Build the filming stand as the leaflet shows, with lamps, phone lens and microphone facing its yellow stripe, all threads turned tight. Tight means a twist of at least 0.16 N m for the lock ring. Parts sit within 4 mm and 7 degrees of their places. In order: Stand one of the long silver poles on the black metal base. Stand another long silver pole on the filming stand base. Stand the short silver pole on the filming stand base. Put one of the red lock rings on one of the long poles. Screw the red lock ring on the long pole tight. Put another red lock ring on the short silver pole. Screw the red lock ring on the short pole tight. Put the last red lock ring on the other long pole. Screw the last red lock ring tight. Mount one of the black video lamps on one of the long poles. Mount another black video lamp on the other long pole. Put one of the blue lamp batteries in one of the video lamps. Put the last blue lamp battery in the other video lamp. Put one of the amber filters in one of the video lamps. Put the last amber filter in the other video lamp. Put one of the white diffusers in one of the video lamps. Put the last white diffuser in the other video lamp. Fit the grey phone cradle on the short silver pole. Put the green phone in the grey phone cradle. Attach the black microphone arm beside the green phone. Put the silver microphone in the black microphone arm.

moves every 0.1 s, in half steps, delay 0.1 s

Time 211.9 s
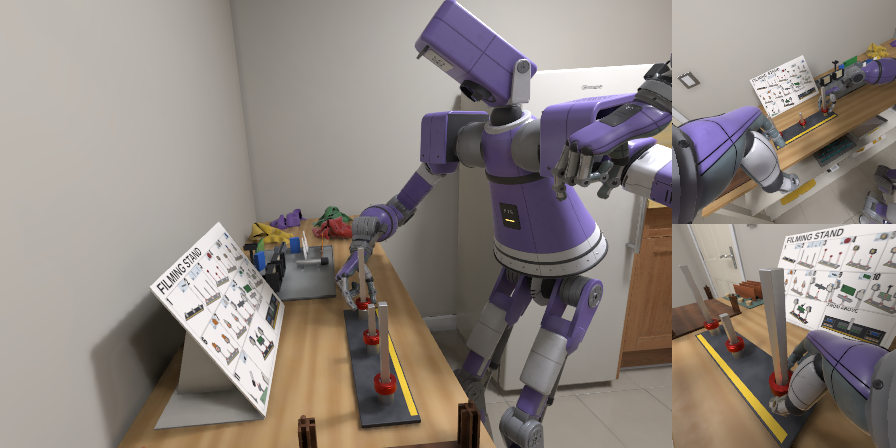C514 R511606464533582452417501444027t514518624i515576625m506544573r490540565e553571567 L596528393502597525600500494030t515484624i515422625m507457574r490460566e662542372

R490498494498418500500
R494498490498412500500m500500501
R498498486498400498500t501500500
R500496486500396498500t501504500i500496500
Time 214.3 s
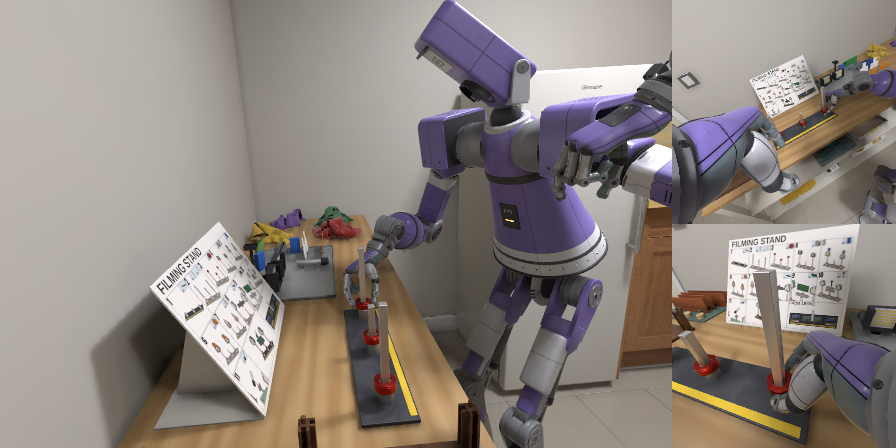C514 R511606465500581441400500501022t514521624i515571625m507544565r490542557e573585557 L596528393502597525600500494030t515484624i515422625m507457574r490460566e662542372

R506502496502576500500t500501500i500501500e580526385
R502500496502530500500t501500500i500502500
R498500498500490500500t501499500i500503500
R496500502500474500500t500498500i500503500
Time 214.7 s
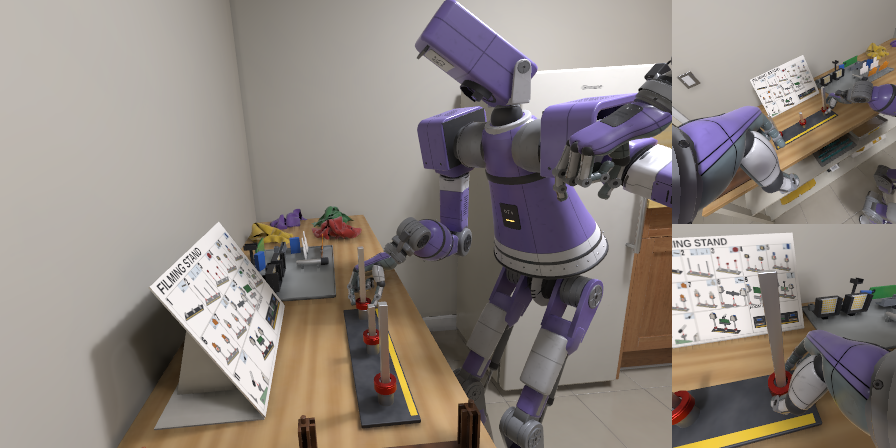C514 R511606464478581446408501539024t514519624i515573625m507544564r490543556e591592536 L596528392502597525600500494030t515484624i515422625m507457574r490460566e662542372

R496500502500470500500t500498500i500503500
R496500500500470500500
R496500500500460500500e442478568
R492502500500432500500m500499504r500498504
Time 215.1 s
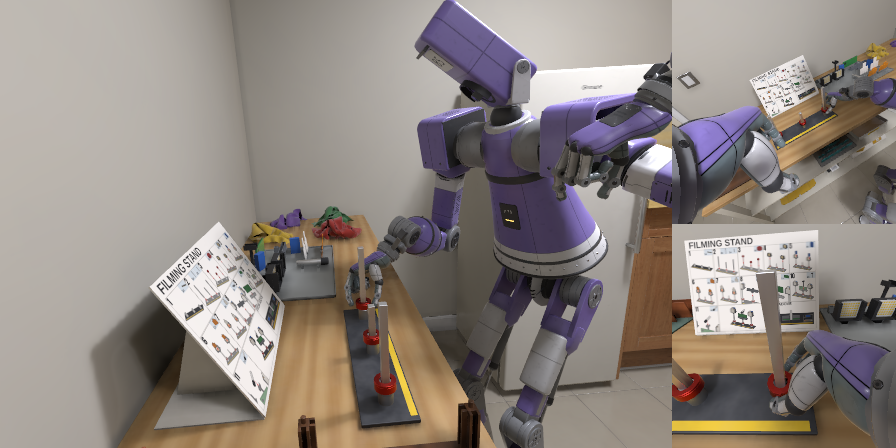C514 R511606464490581442401500517028t514517624i515576625m507544563r490543556e584590545 L596528393502597525600500494030t515484624i515422625m507457574r490460566e662542372

R490502498500410500500t501500500m500499507r500499505
R490498500500408498500m500499507r500499505
R490498500500414498500m500500506r500499505
R490498498498416498500m500500504r500499505
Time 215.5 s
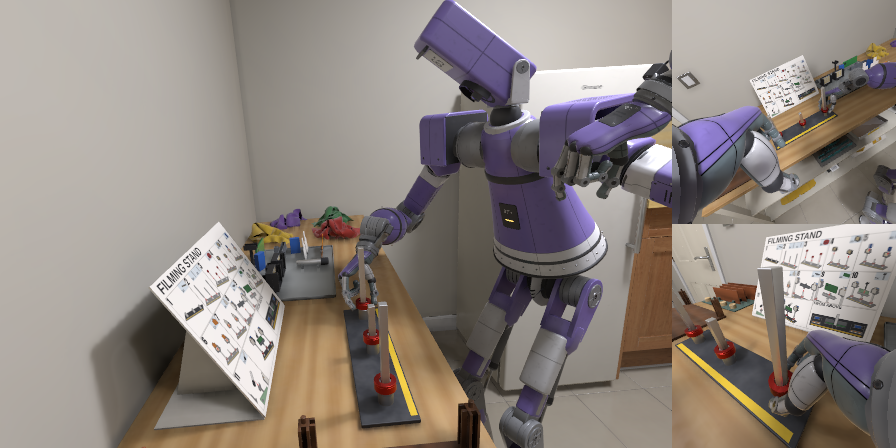C514 R511606464525582448410501457028t515517624i515576625m507543570r490542561e560577565 L596528393502597525600500494030t515484624i515422625m507457574r490460566e662542372

R488498498498416498500r500499504e407446483
R488498496498414500500e426478446
R494498490498408498500e435500416
R498498486500398498500m500500501
